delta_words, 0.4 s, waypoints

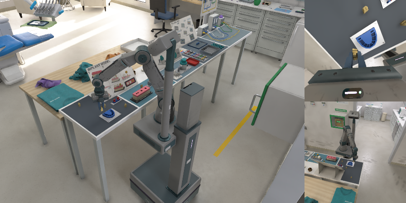R -338 1069 1343, -1 100 -1, 92 1 39, 14. Base. Camera 1179, 2 60 80, 100 -3 0

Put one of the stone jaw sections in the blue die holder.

R right 25 down 32 away 25 ccw 36 close 14 B500500500
